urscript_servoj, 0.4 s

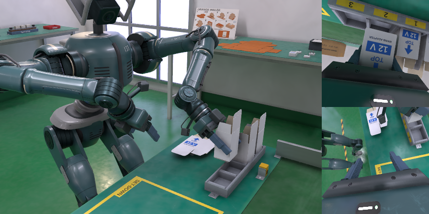R joints 114 54 -115 97 -40 65 -69, 456 -160 159, -10 63 -77, 99 14 -1, 80. L joints 109 8 -125 88 -130 64 -70, 629 47 104, 80 14 -58, -17 99 0, 63. Torso joints 254. Base. Camera 1119 -759 589, -65 66 -36, 71 70 1
servoj([1.9854, 0.9360, -2.0077, 1.6990, -0.6918, 1.1341, -1.2045]) # right
rq_move(70) # right
servoj([1.8996, 0.1393, -2.1881, 1.5406, -2.2661, 1.1192, -1.2277]) # left
rq_move(110) # left
set_torso([0.254])
set_base([0.000, 0.000, 0.0000])

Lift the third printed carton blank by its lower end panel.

servoj([1.8113, 0.1154, -2.2170, 1.4059, -2.3105, 1.0417, -1.2477]) # left
rq_move(116) # left
